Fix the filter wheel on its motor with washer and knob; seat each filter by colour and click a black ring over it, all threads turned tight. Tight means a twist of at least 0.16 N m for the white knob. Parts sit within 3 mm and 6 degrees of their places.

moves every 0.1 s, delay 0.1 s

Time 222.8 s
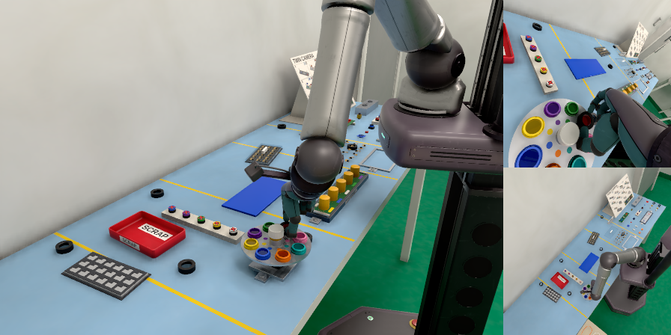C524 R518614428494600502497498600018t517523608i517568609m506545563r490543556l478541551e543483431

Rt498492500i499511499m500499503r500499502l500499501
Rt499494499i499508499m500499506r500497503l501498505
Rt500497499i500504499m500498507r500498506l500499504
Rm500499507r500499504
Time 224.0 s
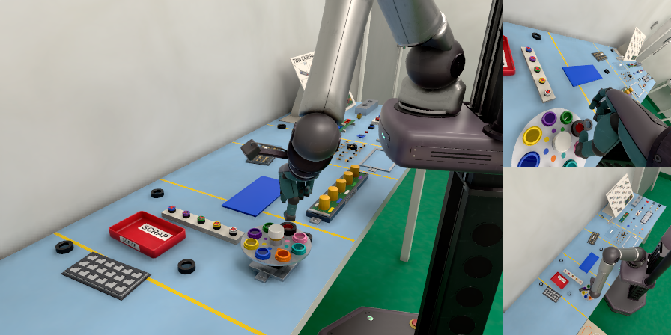C524 R516603430494600502496498600029t516517607i516577608m506543574r490540565l479539560e546477436

R440484548501497499500
R432493553501497499500
R430497555501497499500e477511525
R430498555500497499500e475514525
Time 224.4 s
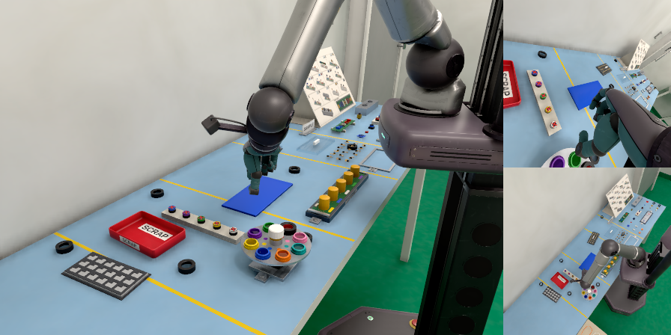C524 R499598443495600502494498600029t516517607i516577608m506543574r490540566l479539560e544474446

R430498556500497499500e474517525
R431499556500497499500e472521526
R430499556501497499500
R430499556501497499500
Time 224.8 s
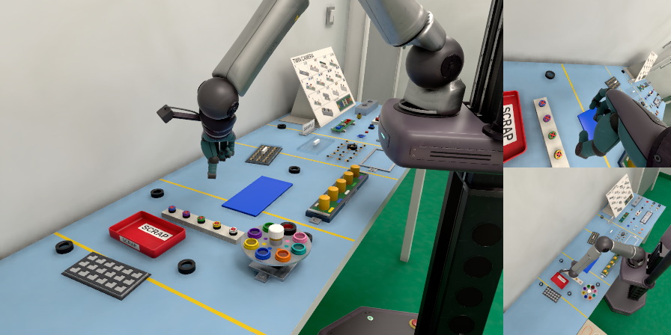C524 R473597463497600502490498599029t516517607i516577608m506543574r490540566l479539560e536479455

R430501555501497500500
R431503555501497500500
R435515551e469548523
R443532545500498500500e468559519
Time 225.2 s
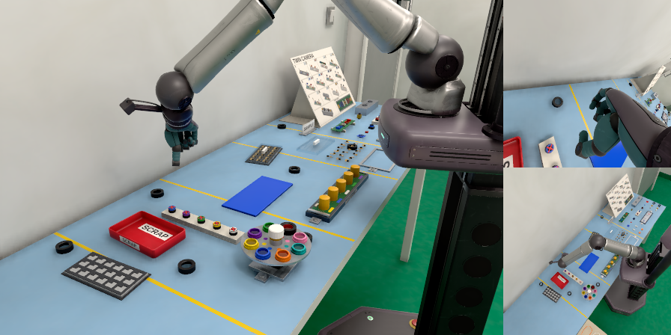C524 R450598482499600503487497599029t516517607i516577608m506543574r490540566l479539560e526489465

R457547534500498500500
R473555522
R487550511
R495538503
